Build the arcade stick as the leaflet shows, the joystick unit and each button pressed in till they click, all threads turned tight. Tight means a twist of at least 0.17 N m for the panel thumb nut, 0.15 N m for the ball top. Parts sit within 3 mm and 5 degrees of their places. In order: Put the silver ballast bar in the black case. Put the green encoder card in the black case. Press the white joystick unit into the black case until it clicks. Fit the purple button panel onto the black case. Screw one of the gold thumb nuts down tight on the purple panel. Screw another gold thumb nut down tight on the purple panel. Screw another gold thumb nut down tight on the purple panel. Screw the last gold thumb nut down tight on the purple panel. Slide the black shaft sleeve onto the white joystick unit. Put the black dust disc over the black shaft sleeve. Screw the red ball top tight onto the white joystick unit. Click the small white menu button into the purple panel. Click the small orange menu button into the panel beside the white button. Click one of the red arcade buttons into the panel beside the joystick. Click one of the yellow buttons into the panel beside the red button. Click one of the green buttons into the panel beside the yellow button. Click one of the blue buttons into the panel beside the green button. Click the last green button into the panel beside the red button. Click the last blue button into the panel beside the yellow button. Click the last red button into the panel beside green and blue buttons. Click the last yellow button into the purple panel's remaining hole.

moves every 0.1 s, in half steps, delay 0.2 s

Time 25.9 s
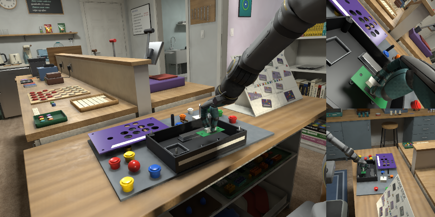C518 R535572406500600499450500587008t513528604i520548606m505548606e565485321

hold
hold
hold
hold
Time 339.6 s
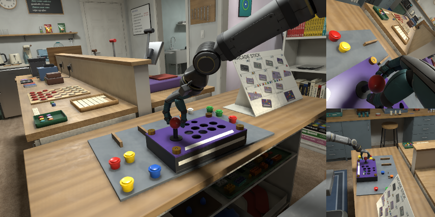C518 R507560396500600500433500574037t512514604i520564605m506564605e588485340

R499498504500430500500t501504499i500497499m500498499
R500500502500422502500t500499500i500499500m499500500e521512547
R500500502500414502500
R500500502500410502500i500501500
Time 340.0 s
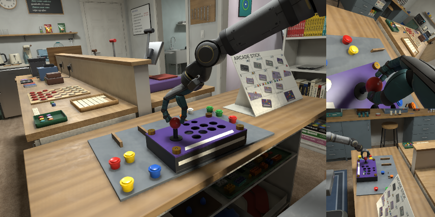C518 R506558396501600500413501549030t513519604i520561605m506561605e591485344

R500500502500400502500
R500500502500390502500m501500500
R501500504498380502500
R501502504498372502500
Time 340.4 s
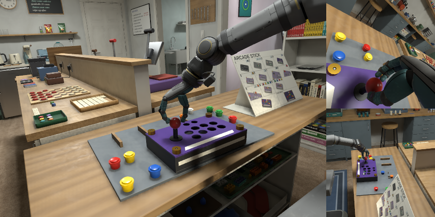C518 R506558396501600500400501501032t512517604i520561605m505562605e594491358

R503504504500370502500
R503506504500372502500t500503500i500498500m500497500
R502506502500388500500t500505500i500496500m500495500
R502506502500408498500m500495500
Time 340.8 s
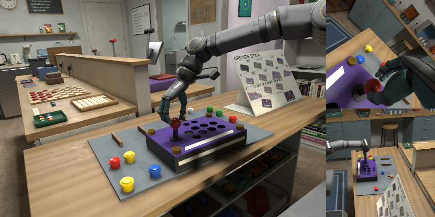C518 R506557396500600500422500437032t512517604i520562605m506562605e589504374

R502506500500440498500t500504500i500496500m500495500
Rt500499500i500496500m500495500
Rt500502499i499500500m500499499
Rt501508498i500499499m500497498
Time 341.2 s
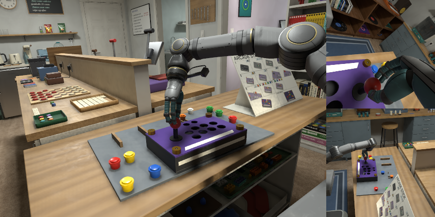C518 R506557396499600500460499408025t513520605i520558605m506557606e579513379

R502508502500510500500t501515497i499497499m499496498
R502510500500526500500t501514497i500495499m499494498
R502510500500550500500m499493498
R502510500500572498500t501511497m500492497
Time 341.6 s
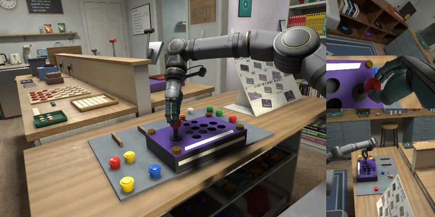C518 R506558396499600499461499408023t513522604i520558605m505558605e580513379

R500510500500600498500i499495499
R500510500500622498500
R502510500500638500500
R502510502500642500500
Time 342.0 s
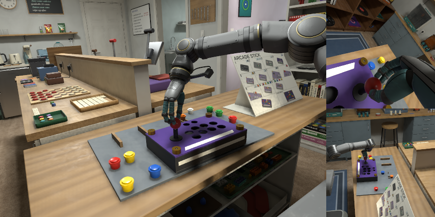C518 R506558396500600500429500430023t512522604i520557605m505557605e589503373

R502510502500634500500
R503510504500622500500
R502510502500608500500t504512497m500493498
R504512501500598500500
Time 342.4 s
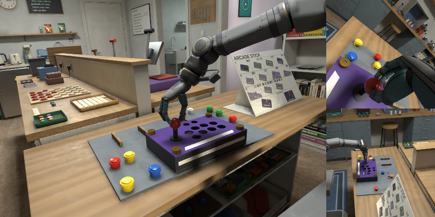C518 R506558396501600500400501495023t511522604i520557605m505557605e593490355

R504512501500592502500
R502510500500590502500
R502510500500588502500
R500510500500588500500
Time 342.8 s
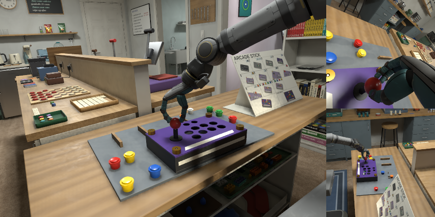C518 R506558396501600500409501541023t512522604i520557605m505557605e591486345

R500510502500590500500
R500510502502594500500
R500510502502604500500
R500510502502616500500
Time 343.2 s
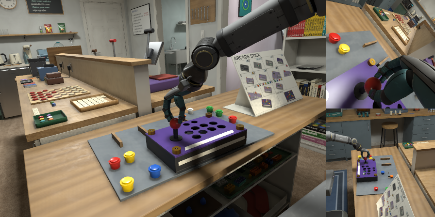C518 R506558396500600499442501581023t512522604i520557605m505557605e587485340

R500510502502628500500
R500510502502638500500
R500510502502644500500
R500510500502644500500
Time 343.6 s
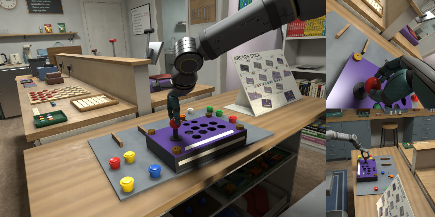C518 R506558396500600499491501600023t512522604i520557605m505557605e580488342

R502510498502628498500
R502510498500606498500t502509498i499496499m500495498
R502506498500572498500t501503500i500499500m500498500
R500504500t500499500i500501500m500501500
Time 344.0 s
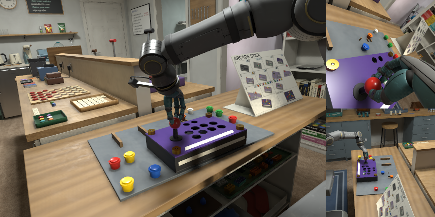C518 R506558396499600500567501574023t512522604i520557605m505557605e562499350

R500502502500518500500t500499500i500501500
Rt500498500i500502500m500502500
Rt500498500i500502500m500502500
Ri500502500m500502500
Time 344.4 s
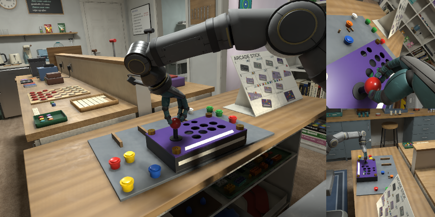C518 R506558396500600500583500556026t512520604i520559605m505558605e559503351

hold
Rm500502500
Rt501499500
hold
R502502502i500501500
Rt500499500
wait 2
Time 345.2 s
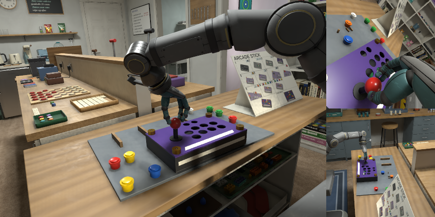C518 R506558396500600500583500555031t513518604i520561605m505562605e559503351

R502502502500488500500e510492502
R502502502500474500500
R502502500500452500500
R502502500500430500500
R502502500500404500500
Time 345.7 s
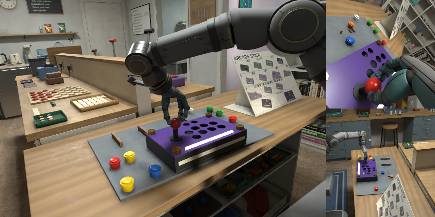C518 R506558396500600500577500564032t512517604i520562605m505562605e561501351

R502500500500382500500
R502500500500368502500
R502500500500362502500
R502502500500368502500
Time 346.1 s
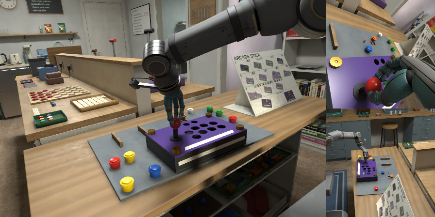C518 R506558396500600499529501596032t512517604i520562605m505562605e573492346

R502502500502376502500
R502502502502390502500
R502500502500398502500
R503500504500406502500
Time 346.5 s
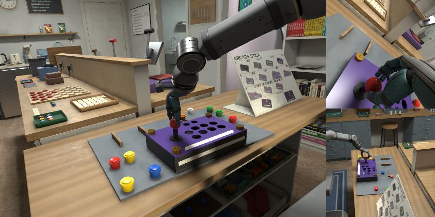C518 R506558396501600499461501592032t512517604i520562605m505562605e585486340

R501500504500408502500
R501500504500410502500
R499502504500410502500
R499500504500408502500e521510557
